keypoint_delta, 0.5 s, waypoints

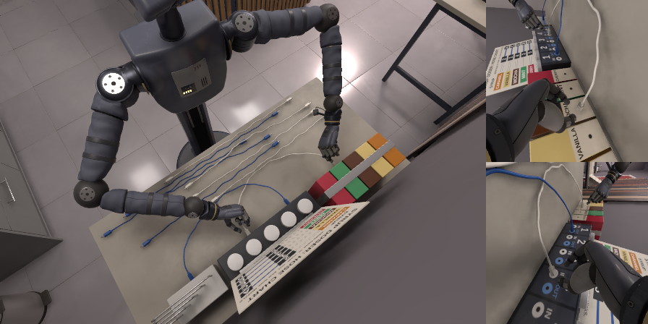R -17 988 142, 47 65 -60, 79 -1 61, 12, tips 16 28 124, 15 67 126, 6 44 71, -10 40 64, -21 39 58. L 365 988 431, 54 64 -54, 72 -2 69, 12, tips 16 -28 124, 15 -67 125, 6 -43 71, -10 -40 63, -22 -39 56. Base. Camera 1937, -2 92 38, 100 2 0

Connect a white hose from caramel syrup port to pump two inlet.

R480471563464479471464481454t499499501i500500500m500500503r500500503l500500502 L475462532537496599570498590t500500500i500500500m500500502r500500503l500500503
